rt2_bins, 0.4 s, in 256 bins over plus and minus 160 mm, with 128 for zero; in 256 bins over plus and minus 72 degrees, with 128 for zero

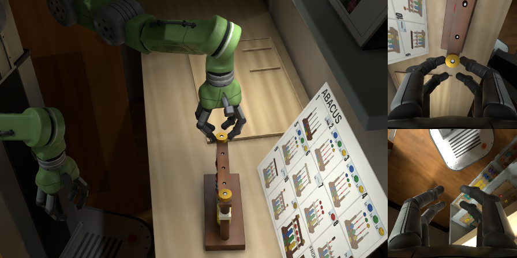R 168 -186 42, 0 0 -100, 46 89 0, 30, tips 18 -23 146, 18 23 147, -18 23 147, -18 -23 147. L 491 22 174, 0 0 -100, -89 -46 0, 24, tips 19 20 146, 18 -20 147, -18 -15 146, -18 15 145. Base. Camera 721 -855 982, -24 71 -66, 96 29 -4

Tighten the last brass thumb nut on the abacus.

0 128 128 128 128 128 128 194 128 128 128 128 128 128 128 128 128 128 128 128 137 129 128 128 128 64 241 128 123 126 128 135 126 128 134 126 128 121 126 128 128 128
